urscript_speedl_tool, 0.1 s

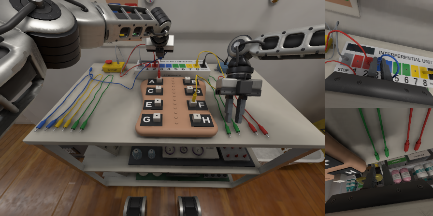R 221 289 232, -5 77 -64, 100 0 -8, 20. L -8 234 586, 2 74 67, 100 1 -4, 11. Base. Head 0 46. Camera 345, 0 72 70, 100 0 0

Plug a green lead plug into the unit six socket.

speedl(in_tool([0.047, 0.010, 0.053, 0.00, 0.00, 0.00]), a=5) # right
rq_move(209) # right
speedl(in_tool([-0.050, 0.020, 0.012, 0.00, 0.00, 0.00]), a=5) # left
rq_move(255) # left
set_base([0.000, 0.000, 0.00])
set_head([0.00, 0.00])
